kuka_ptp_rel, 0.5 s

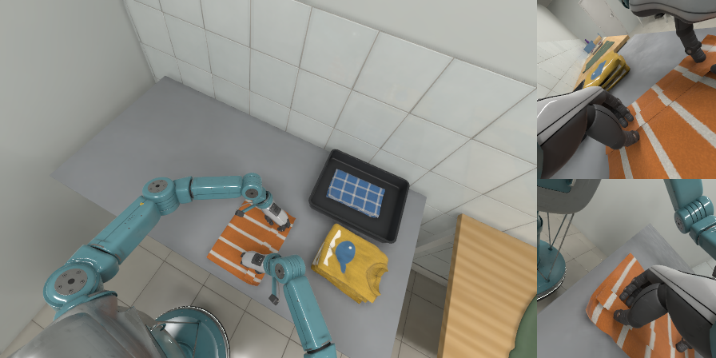R joints 95 13 -89 82 107 -62 -51, 479 60 796, 1 -2 -100, -39 92 -2, 19, tips 15 30 125, 21 64 125, 4 64 125. L joints 84 33 -69 73 93 -60 -36, 638 124 797, 2 -5 -100, -39 92 -6, 19, tips 15 -30 124, 21 -64 125, 4 -63 126. Torso joints 168. Base. Camera 383 -37 1692, 35 33 -88, 77 -63 7

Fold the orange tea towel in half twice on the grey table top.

R: PTP_REL {A1 0.09, A2 0.13, A3 0.03, A4 0.23, A5 -0.01, A6 -0.03, A7 0.13}
R: GRIP(0.0)
R: SET_thumb({thumb_x 1.2, thumb_y 16.5, thumb_z -4.9})
R: SET_index({index_x -0.1, index_y -9.8, index_z -2.2})
R: SET_middle({middle_x 1.0, middle_y -6.8, middle_z -1.1})
L: PTP_REL {A1 -0.13, A2 0.08, A3 -0.01, A4 0.14, A5 -0.06, A6 0.12, A7 0.01}
L: GRIP(0.0)
L: SET_thumb({thumb_x 1.9, thumb_y -18.0, thumb_z -5.8})
L: SET_index({index_x -1.0, index_y 11.8, index_z -3.3})
L: SET_middle({middle_x 0.0, middle_y 6.4, middle_z -2.6})
